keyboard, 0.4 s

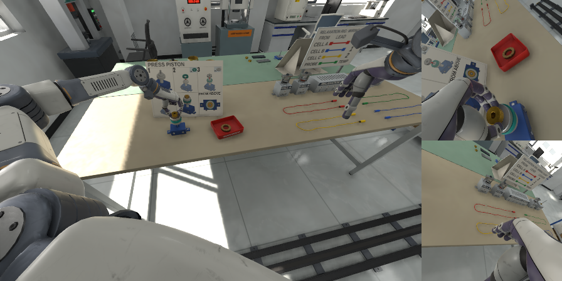R 384 235 353, 0 100 0, 37 0 93, 96, tips 15 -12 123, 21 106 124, 4 106 125, -13 107 122, -28 104 102. L -178 430 554, -1 100 1, -90 -1 -44, 23, tips 15 -27 124, 24 -66 125, 6 -66 125, -10 -43 56, -22 -42 51. Head 22 49. Camera 1373, 0 75 66, 100 0 0

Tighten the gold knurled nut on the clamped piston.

L> e45 x15 thumb -1 4 1
